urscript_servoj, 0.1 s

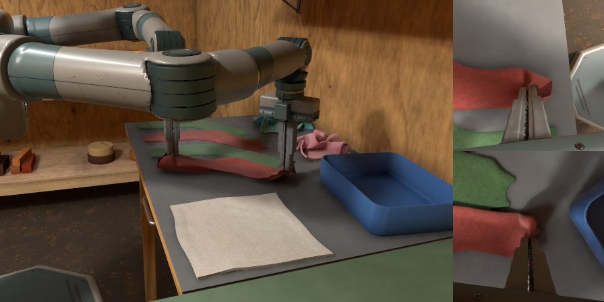R joints 91 59 -87 86 -91 92 1, 647 -471 849, 4 -1 -100, 44 -90 3, 3. L joints 99 -16 -95 86 99 -76 -1, 436 -276 850, -2 -12 -99, -98 20 0, 2. Torso joints 566. Base. Camera 75 -1135 1203, 48 80 -35, 86 -51 3
servoj([1.5953, 1.0328, -1.5271, 1.5094, -1.5955, 1.5991, 0.0228]) # right
rq_move(249) # right
servoj([1.7357, -0.2720, -1.6610, 1.5073, 1.7337, -1.3231, -0.0100]) # left
rq_move(250) # left
set_torso([0.566])
set_base([0.000, 0.000, 0.0000])

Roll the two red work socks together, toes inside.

servoj([1.6304, 1.0381, -1.5100, 1.5834, -1.6064, 1.6117, 0.0901]) # right
rq_move(255) # right
servoj([1.7696, -0.2294, -1.6256, 1.5538, 1.7656, -1.3532, -0.0039]) # left
rq_move(255) # left
set_torso([0.571])
set_base([0.000, 0.000, 0.0001])
